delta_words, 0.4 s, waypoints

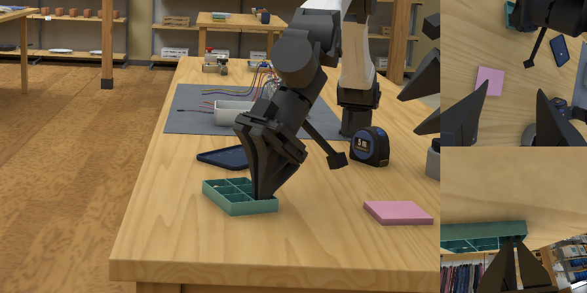R 76 323 972, -46 80 -38, 63 0 -77, 6. L 275 183 959, -54 79 29, -11 -42 90, 75. Camera 341, 1 25 97, 100 -5 0

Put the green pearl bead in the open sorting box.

R down 2 away 1 tipaway 0 open 15
